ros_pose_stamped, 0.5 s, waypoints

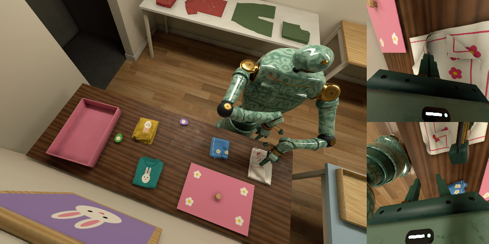R 361 -21 140, 15 0 -99, 99 -2 15, 40. L 515 71 51, 55 -27 -79, -71 35 -62, 2. Base. Camera 883 -427 1124, -42 -9 -90, -31 95 5
right_pose: {position: {x: 0.3610, y: -0.0206, z: 0.1401}, orientation: {x: 0.712, y: 0.698, z: 0.054, w: 0.055}}
right_gripper: {position: 0.0397}
left_pose: {position: {x: 0.5147, y: 0.0710, z: 0.0512}, orientation: {x: -0.500, y: 0.802, z: -0.278, w: 0.172}}
left_gripper: {position: 0.0019}
base: {forward: 0.0000, left: 0.0000, turn_left: 0.000}

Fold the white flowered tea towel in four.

right_pose: {position: {x: 0.3611, y: -0.0207, z: 0.1401}, orientation: {x: 0.712, y: 0.698, z: 0.054, w: 0.055}}
left_pose: {position: {x: 0.5282, y: 0.0603, z: 0.0643}, orientation: {x: -0.481, y: 0.852, z: -0.181, w: 0.101}}
left_gripper: {position: 0.0048}
base: {forward: 0.0001, left: 0.0000, turn_left: 0.000}
